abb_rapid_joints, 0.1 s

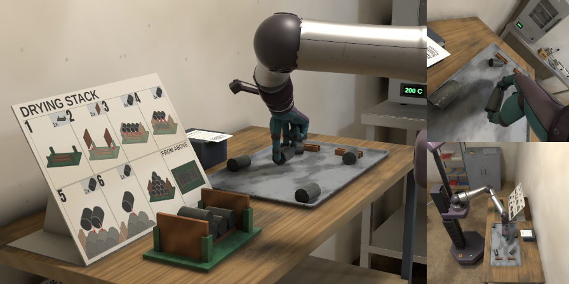R joints -24 86 -72 85 59 41 42, 573 -260 52, 1 0 -100, 5 -100 0, 50, tips 15 14 124, 24 79 125, 7 79 125, -10 41 61, -21 40 55. Torso joints 765. Base. Camera -153 1231 502, 51 -82 -25, -85 -53 -1
MoveAbsJ [-23.6,85.7,-71.7,84.9,59.2,40.8,41.7], vmax, fine, tool0;
g_MoveTo 50.2;
Set_thumb [15.4,13.9,124.2];
Set_index [23.9,79.0,125.2];
Set_middle [6.7,79.2,124.9];
Set_ring [-9.8,40.6,60.8];
Set_little [-20.9,40.0,54.8];
Set_torso [765.4];
Set_base [0.0,0.0,0.0];

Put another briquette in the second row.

MoveAbsJ [-28.5,76.9,-71.9,92.3,58.7,37.5,30.2], vmax, fine, tool0;
g_MoveTo 35.5;
Set_thumb [16.3,27.6,122.3];
Set_index [23.4,71.2,124.4];
Set_middle [6.4,71.2,123.1];
Set_ring [-9.9,40.6,58.6];
Set_little [-20.9,39.9,53.0];
Set_torso [761.2];
Set_base [0.0,0.1,0.0];
